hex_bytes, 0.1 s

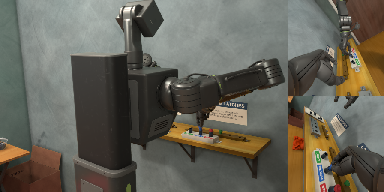R 248 436 1420, -1 99 15, -11 -15 98, 1, tips 12 34 103, 18 47 105, 3 48 105, -9 34 55, -18 33 49. L 113 304 1527, 14 99 -5, -94 14 31, 25, tips 13 -13 104, 13 -65 106, 5 -36 63, -8 -33 55, -18 -33 50. Camera 504, -1 20 98, 100 3 0

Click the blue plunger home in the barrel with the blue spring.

800800800800800800FF88007F08107FA7F08018047F27FE800800800800800800800800800800800800B07800800800800800800800800800800800800800800800
